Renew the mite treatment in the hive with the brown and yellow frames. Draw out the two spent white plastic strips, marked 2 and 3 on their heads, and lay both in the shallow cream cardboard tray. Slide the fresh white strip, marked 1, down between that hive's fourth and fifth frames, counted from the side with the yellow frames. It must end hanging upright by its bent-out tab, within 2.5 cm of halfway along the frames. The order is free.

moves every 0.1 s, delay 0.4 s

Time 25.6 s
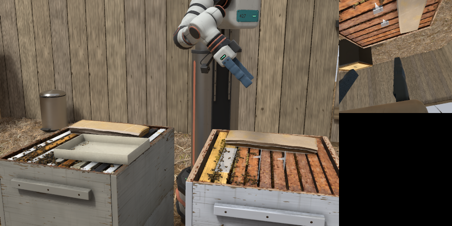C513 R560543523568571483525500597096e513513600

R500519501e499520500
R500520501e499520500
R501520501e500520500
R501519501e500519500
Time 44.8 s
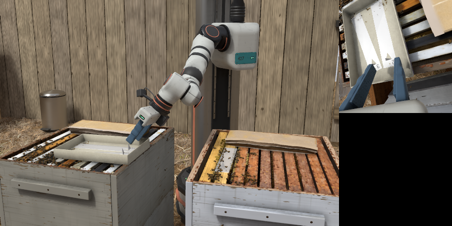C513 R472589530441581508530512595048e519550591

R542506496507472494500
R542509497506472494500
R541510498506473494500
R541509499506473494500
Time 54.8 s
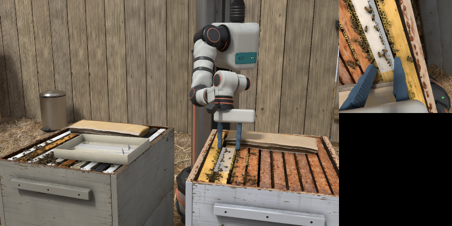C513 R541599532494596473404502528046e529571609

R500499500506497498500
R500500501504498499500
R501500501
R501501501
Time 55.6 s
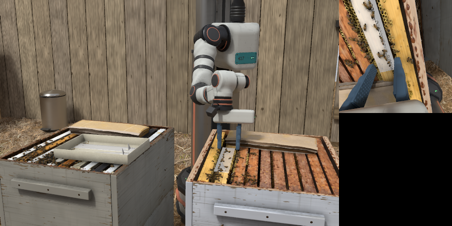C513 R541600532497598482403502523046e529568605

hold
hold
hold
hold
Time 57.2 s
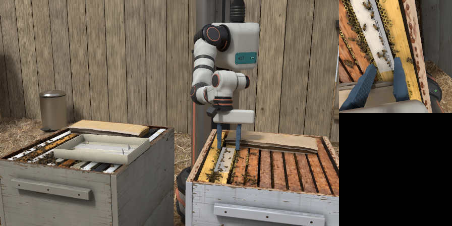C513 R540600532497599483403501523046e530568605

hold
hold
R500500500500500501497
hold
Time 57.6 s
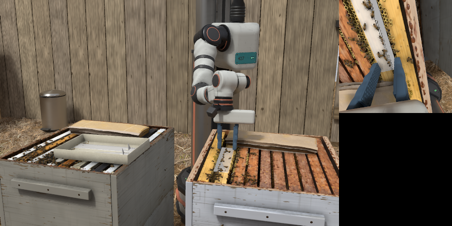C513 R541600532497599483403501523036e530568604

hold
hold
hold
hold
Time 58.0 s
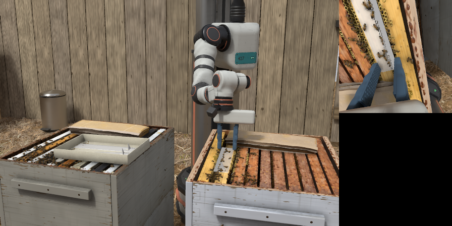C513 R540600532496599483403500523036e531568604

R501499500499500498500
R502497500499500496490
R505497498498500493488
R507498496497500491500
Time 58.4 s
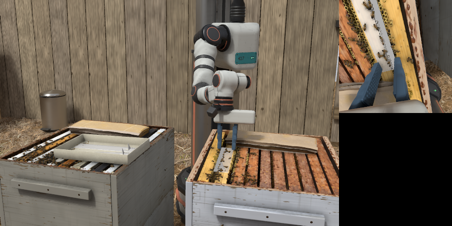C513 R541600532496599484403500523034e531568604

R505500497498500494500
R502501499
R501502500
R500502501
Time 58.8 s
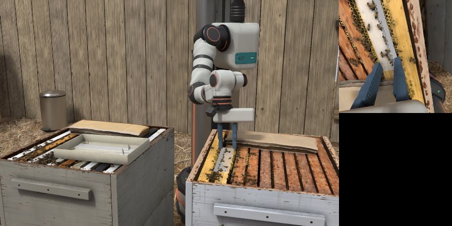C513 R542599531504598481403508523023e528567605

R501501501
hold
R503500500
R504500500
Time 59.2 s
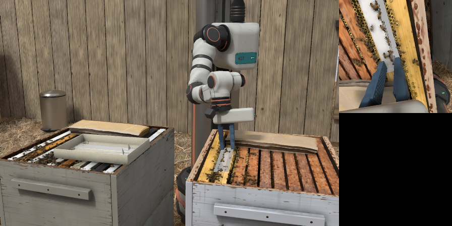C513 R543600531507598480403512523021e526567605

R505500500
R506500499
R506500499
R505500500
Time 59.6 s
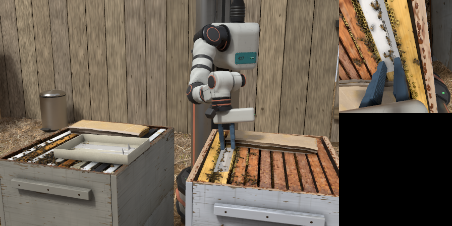C513 R543600530507598480403512523021e526567605

R505500500
R505501499
R504501499
R503500500
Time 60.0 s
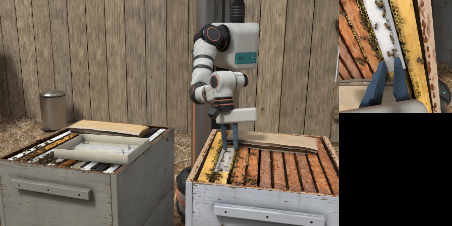C513 R545600530507598480403512523021e529567604

R502497500
R500494501500500500526
R495494502501500503500
R490496504502500506500
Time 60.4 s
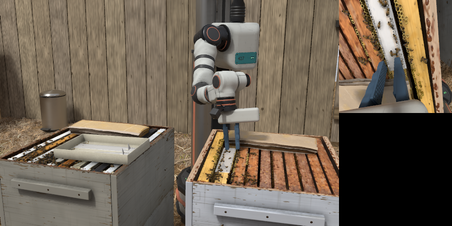C513 R547600530507598480403512523021e530567604

R493498503501500505500
hold
hold
hold
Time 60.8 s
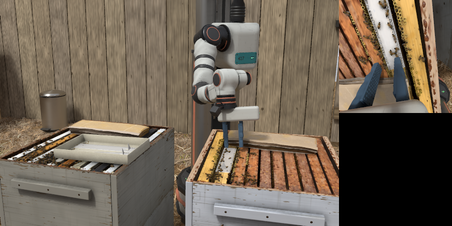C513 R545598530504598481403509523046e531567603

hold
R501500501
R503501500
R505502499
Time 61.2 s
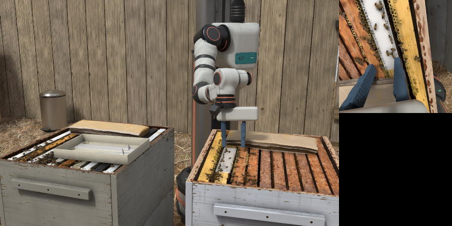C513 R544598530501598482403506523047e531567603

R504502499
R501502500
R500502501
R500502501
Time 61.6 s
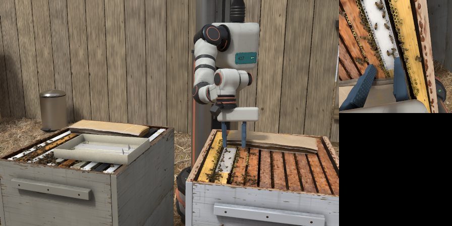C513 R545598530502598482403506523047e532567603

hold
R500501501
R500502501
hold
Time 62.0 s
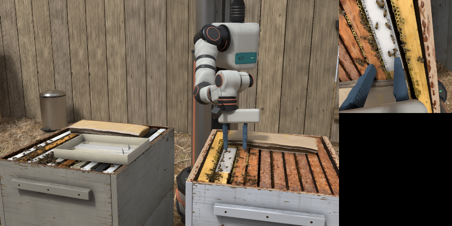C513 R545599530501598482403506523047e533567603

R501503501
R501504501
R500500500
hold
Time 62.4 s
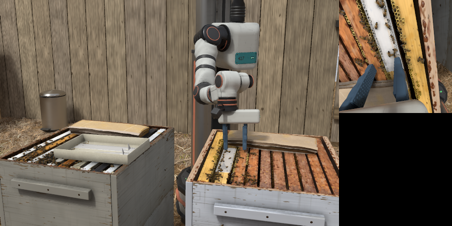C513 R545600530502598482403506523047e533567603

hold
R501500501
hold
hold
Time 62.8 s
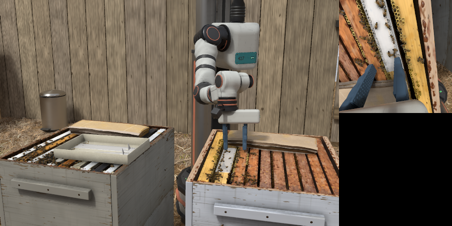C513 R545600530501598482403506523047e533567603

hold
R501501501
R502501501
R504501500
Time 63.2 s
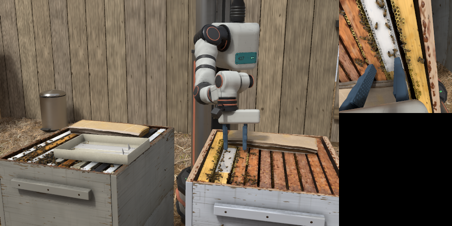C513 R545600530501598482403506523047e533567603

R505501499
R506501499
R506501499
R505501499
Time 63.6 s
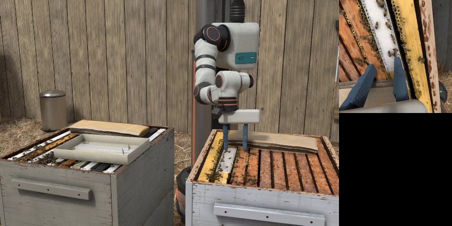C513 R546600530501598482403506523047e533567603

R505501499
R505501500
R503498500
R500496501
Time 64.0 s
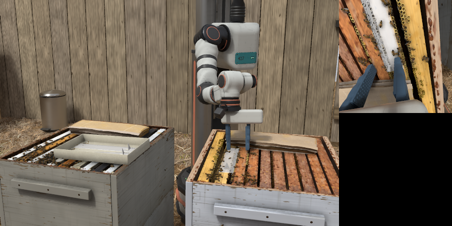C513 R548600529501598482403506523047e536567603

R490495503
R481496505
R486497504
hold
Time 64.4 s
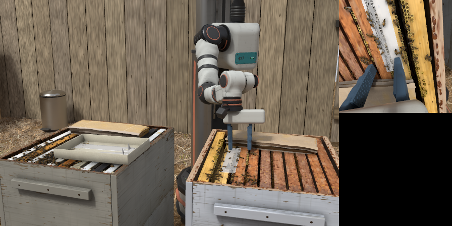C513 R549599529501598482403506523047e537567602

R500499501
hold
hold
hold
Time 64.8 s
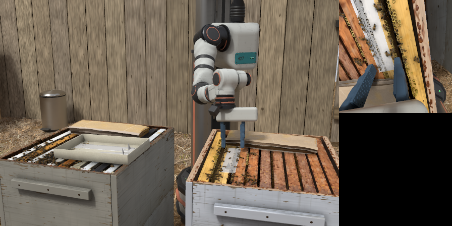C513 R544598530502598482403506523047e531567603

R501500500498501502500
R503500499494502504500
R504500498492503506500
R503500499494502505500
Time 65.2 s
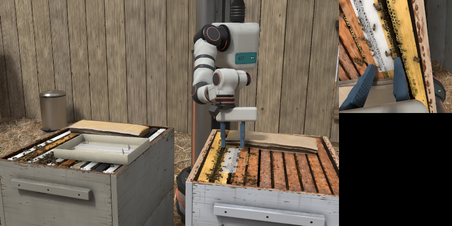C513 R544598531502598482403506523047e531567603

R501502500
R500503500
hold
R501502501
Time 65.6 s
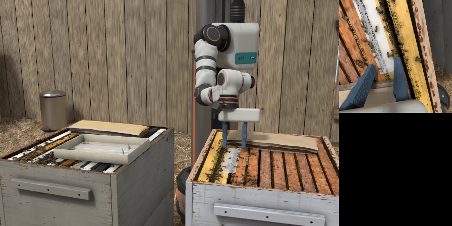C513 R545598530495596474403502526048e534569606

R501502501
R500502501
R500502501
R500503501
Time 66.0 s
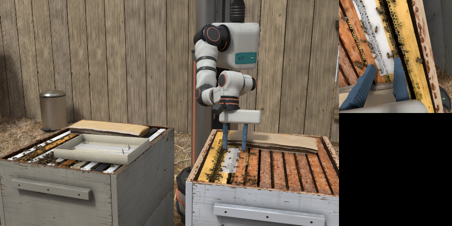C513 R545599529494596473403501526047e535570606

R500500501
hold
hold
hold
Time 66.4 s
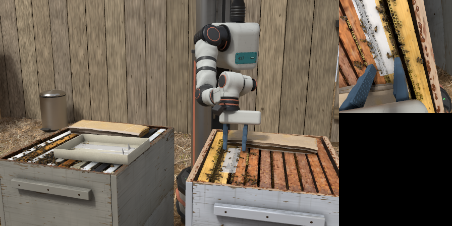C513 R545600530494596473403501526047e535570607

hold
hold
hold
R501499500500500500483
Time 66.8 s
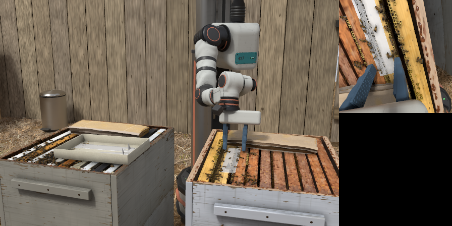C513 R545600530494596473403501526047e535570607

hold
hold
R500499501
hold
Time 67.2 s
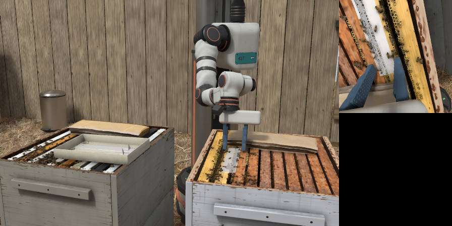C513 R545600530494596473403501526047e535570607

hold
hold
hold
R501490500500501500500
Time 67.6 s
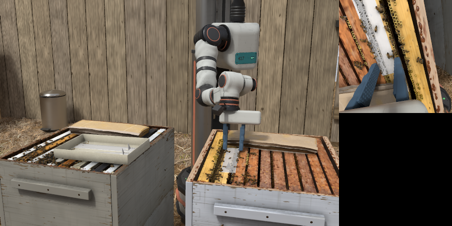C513 R545600530494596473403501526039e535570607

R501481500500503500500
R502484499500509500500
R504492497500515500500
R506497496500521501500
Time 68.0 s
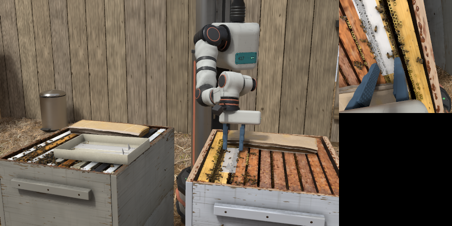C513 R545599530494596473404501526039e535570607

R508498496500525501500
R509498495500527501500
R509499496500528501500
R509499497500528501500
